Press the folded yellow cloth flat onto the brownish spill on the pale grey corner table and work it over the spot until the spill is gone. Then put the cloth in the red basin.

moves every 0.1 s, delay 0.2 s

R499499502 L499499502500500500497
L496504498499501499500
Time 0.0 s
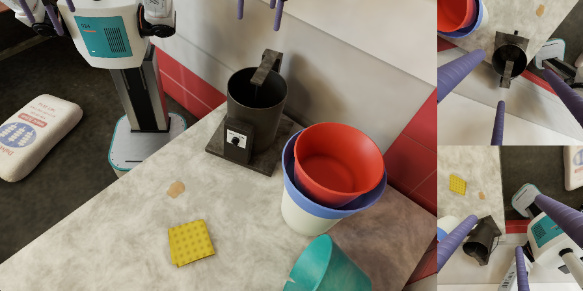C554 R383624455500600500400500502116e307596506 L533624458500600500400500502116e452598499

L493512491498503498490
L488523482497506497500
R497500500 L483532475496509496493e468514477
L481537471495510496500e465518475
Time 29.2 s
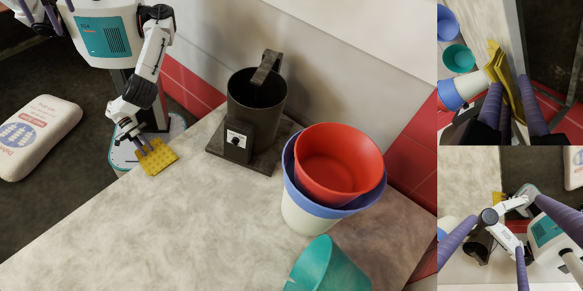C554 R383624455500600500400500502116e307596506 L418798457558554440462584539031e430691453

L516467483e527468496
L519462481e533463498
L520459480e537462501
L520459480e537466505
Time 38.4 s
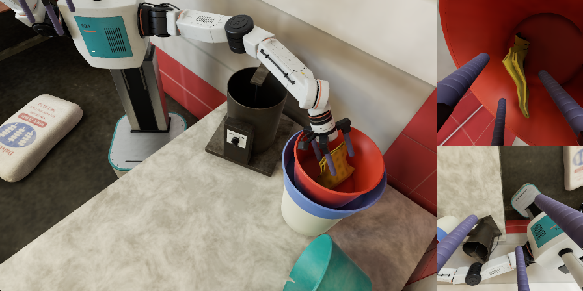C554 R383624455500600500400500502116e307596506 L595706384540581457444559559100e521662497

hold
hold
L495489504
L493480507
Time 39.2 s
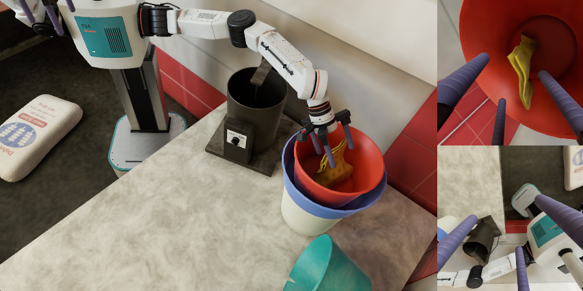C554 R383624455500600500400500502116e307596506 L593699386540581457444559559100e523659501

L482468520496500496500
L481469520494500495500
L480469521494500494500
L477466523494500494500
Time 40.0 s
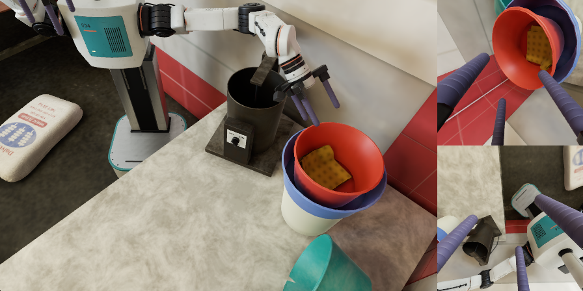C554 R383624455500600500400500502116e307596506 L576670403552566445455575548100e533665527

hold
hold
hold
hold
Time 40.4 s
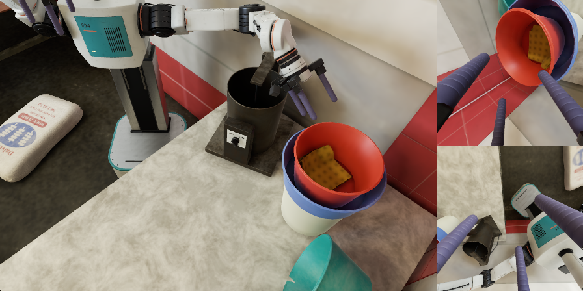C554 R383624455500600500400500502116e307596506 L575667405553564444456577546100e534667530

hold
hold
hold
hold
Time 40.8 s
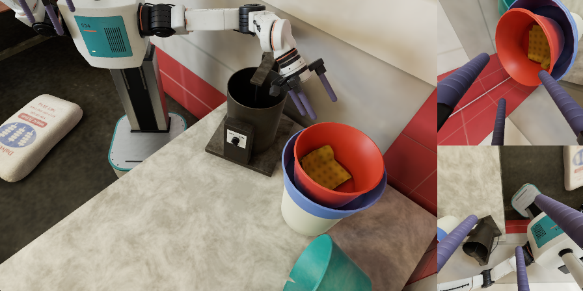C554 R383624455500600500400500502116e307596506 L575667405553564444456577547100e534667530

hold
hold
hold
hold
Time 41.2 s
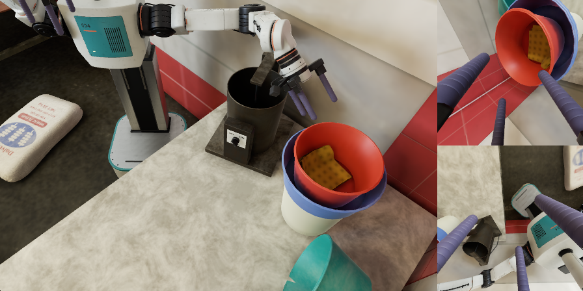C554 R383624455500600500400500502116e307596506 L575667405553564444456577547100e534667530

hold
hold
hold
hold
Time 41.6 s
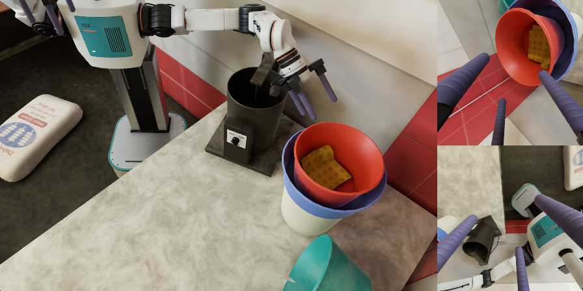C554 R383624455500600500400500502116e307596506 L575667405553564444456577547100e534667530

done
